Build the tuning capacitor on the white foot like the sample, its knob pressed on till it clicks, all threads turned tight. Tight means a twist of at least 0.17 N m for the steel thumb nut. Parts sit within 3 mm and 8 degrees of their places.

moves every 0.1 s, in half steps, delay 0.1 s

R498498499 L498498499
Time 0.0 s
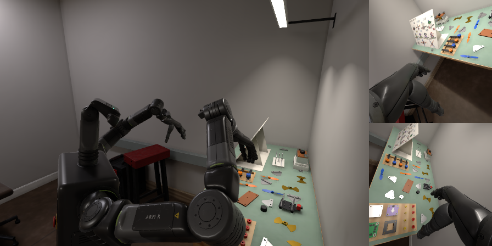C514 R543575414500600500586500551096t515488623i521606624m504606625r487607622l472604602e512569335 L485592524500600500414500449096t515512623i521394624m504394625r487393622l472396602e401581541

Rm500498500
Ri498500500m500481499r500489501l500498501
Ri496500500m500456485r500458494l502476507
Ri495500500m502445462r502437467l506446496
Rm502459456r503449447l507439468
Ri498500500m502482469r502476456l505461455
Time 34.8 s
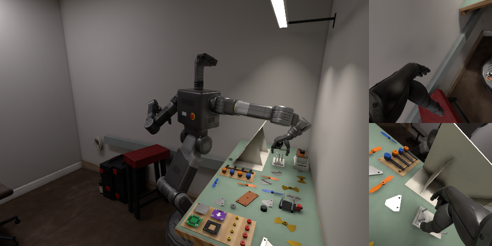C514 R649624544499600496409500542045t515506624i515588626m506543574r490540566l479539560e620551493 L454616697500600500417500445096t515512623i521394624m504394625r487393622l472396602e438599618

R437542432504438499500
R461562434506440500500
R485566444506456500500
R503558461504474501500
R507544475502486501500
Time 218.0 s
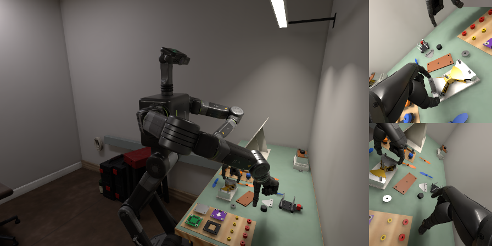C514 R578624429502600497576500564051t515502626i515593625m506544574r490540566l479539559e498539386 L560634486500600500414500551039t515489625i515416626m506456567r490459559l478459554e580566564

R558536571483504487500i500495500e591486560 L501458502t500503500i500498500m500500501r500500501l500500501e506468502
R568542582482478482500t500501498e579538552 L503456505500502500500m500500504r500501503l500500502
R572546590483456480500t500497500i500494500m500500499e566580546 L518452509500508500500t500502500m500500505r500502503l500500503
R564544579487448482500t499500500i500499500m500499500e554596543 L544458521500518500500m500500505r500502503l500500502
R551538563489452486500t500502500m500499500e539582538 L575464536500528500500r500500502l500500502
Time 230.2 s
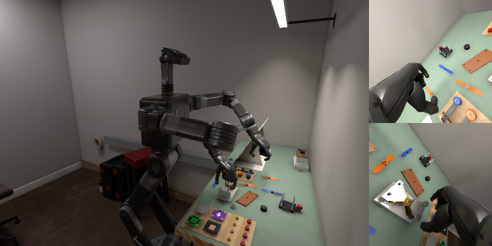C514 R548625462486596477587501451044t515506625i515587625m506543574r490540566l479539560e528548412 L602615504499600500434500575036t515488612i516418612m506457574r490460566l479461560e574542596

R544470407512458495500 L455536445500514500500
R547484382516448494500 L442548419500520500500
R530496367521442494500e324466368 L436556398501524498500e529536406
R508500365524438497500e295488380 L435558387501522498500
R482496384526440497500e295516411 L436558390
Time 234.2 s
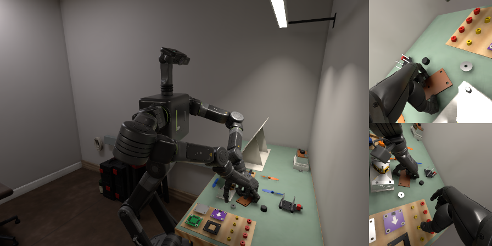C514 R549619422500600500597500523044t515506625i515587625m506543574r490540566l479539560e464542376 L575650463500600500433500574031t515485610i516422610m506456572r490460564l478461558e577573553

L499494504m500500497r500500497
L501484502m500500497r500500497l501499498e505484497
L502468501t500497499m500500497l500499498
L507444498
L516422496t500496499i500505498m500500497r500499498l500500498
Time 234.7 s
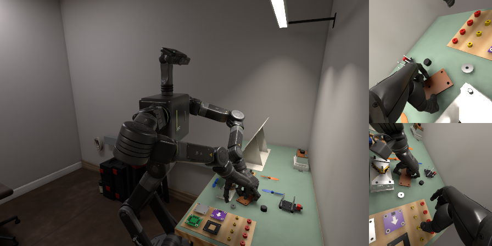C514 R549619422500600500597500523044t515506625i515587625m506543574r490540566l479539560e464542376 L576643463500600500433500574030t516484609i516422609m506456568r490460561l479460555e579569554

L503402503500502500500t500495499m500500497r500499497l500499498e514438508
L472392519500506500500m500500497l500499498e514430517
L429402536500502500500m500499497r500499498l500499498e510444517
L401430548500490500500r499499498e504474507
L394470550502472501500e497510480
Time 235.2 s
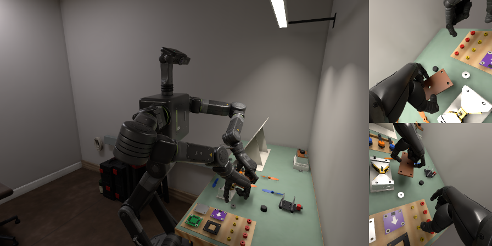C514 R549619422500600500597500523044t515506625i515587625m506543574r490540566l479539560e464542376 L567624468500600500433500574031t516484609i516422608m506456564r490458557l478459552e581557557

L406506544502458501500e490538455
L435532529502456501500r500499499l500500499e486550448
L463540514500466500500
L486532506500480500500
hold
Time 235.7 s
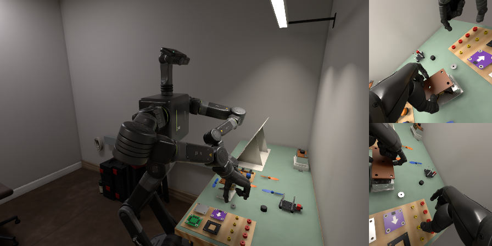C514 R549619422500600500597500523044t515506625i515587625m506543574r490540566l479539560e464542376 L553629473500600500415500552031t516484609i516422608m506455563r490458556l478459551e579566549

hold
hold
hold
L496498501498500501500
L494500500494500505500
L495502503
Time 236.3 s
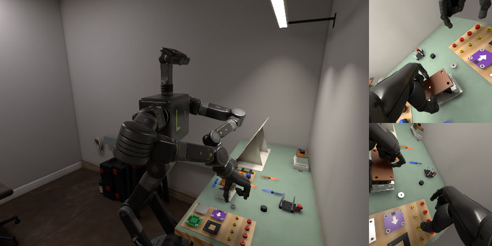C514 R549619422500600500597500523044t515506625i515587625m506543574r490540566l479539560e464542376 L552630473498600499414499551031t516484609i516422608m506455563r490457556l478459551e579567549

L497504503
L499506504
L499508502
L499508502
L499508502
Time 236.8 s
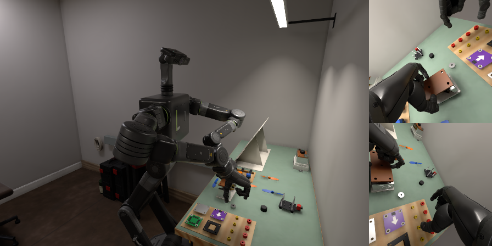C514 R549619422500600500597500523044t515506625i515587625m506543574r490540566l479539560e464542376 L552631473497600498414499552031t516484609i516422608m506455563r490457556l478459551e578568550

L499508504
L499510504
L497510503
L497514503
L497516503
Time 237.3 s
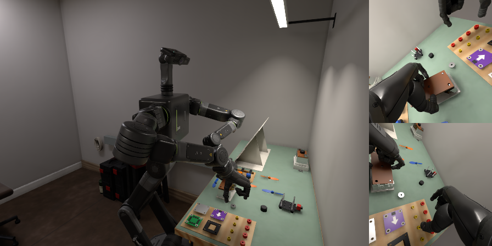C514 R549619422500600500597500523044t515506625i515587625m506543574r490540566l479539560e464542376 L552632473498600498414500552031t515485608i516422607m506455563r490457556l478459551e578569550

L497518503
L499520504
L499520504
L499520504
L498508501498500499500i501506499
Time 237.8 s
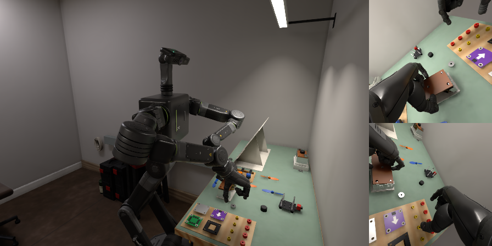C514 R549619422500600500597500523044t515506625i515587625m506543574r490540566l479539560e464542376 L552635473497600498414499552031t515484608i516421608m506455563r490457556l478459551e578571550

L499504504
L499504504
hold
hold
hold
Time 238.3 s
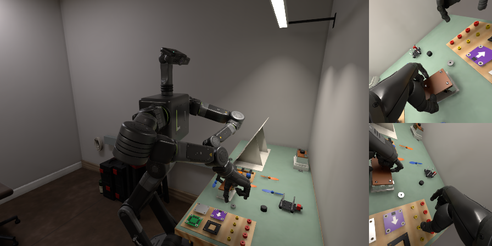C514 R549619422500600500597500523044t515506625i515587625m506543574r490540566l479539560e464542376 L552636473498600498414499552031t516484608i516421608m506455563r490457556l478459551e577571551

Ri500501500m500500501
Rt500496501i502506501m499501512
Rt500489500i505513500m498515535
Rt500484499i506515499m499537546
Rt500486498i506511499m501557537
Ri504507498m502543517
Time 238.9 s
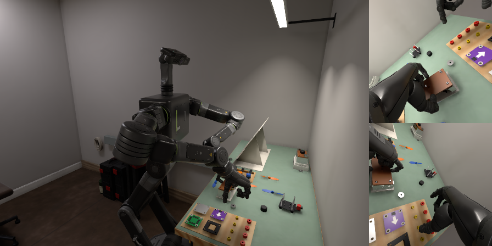C514 R549619422500600500597500523076t515493624i520602625m504566617r490540566l479539560e464542376 L552636473497600498414499552031t516484608i516421608m506455563r490457556l478459551e577571551

Rm502527502
Rm500512499
Ri501503499m500507499
Rt500505501i501496500m500492500 Lt500498500i501503499
Rt500510501i501491500m500488500 Lt500499500i500501500
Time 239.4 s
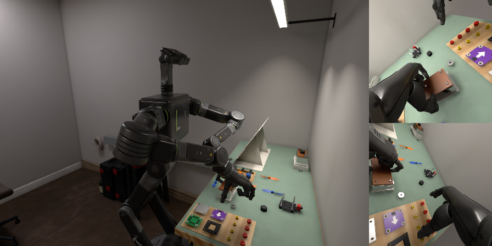C514 R549619422500600500597500523096t515488623i523602625m506606625r490540566l479539560e464542376 L552636473497600498414499552031t516484608i516421608m506455563r490457556l478459551e577571551

Rt500514501i500491500m500488500 Lt500501501i500499501
Rt500513500m500489500 Lt499502503i499498503
Rt500512500i500493499m500488500 Lt499503504i499497505
Rt500513500i500490499m500488500 Lt500502504i500497505
Rt500513500i500490500m500488500 Lt500501503i500498504
